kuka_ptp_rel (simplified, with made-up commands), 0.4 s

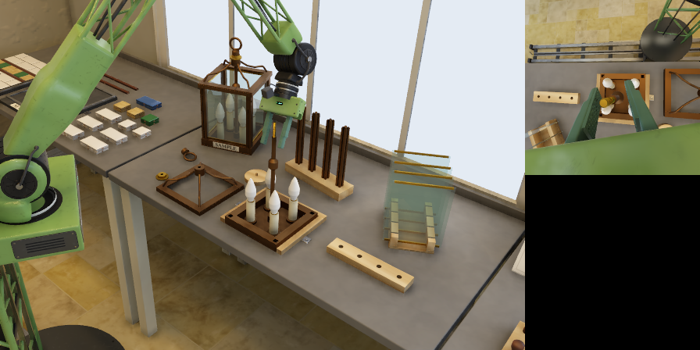R joints -4 35 110 -25 64 155, 699 -48 267, -39 -41 -83, -72 69 0, 40. Torso joints 678. Base. Camera 259 -1290 1029, 27 80 -54, 95 -31 2

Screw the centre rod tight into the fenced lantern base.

PTP_REL {A1 -4.14, A2 2.38, A3 6.32, A4 -19.10, A5 -6.92, A6 -2.14}
GRIP(39.2)
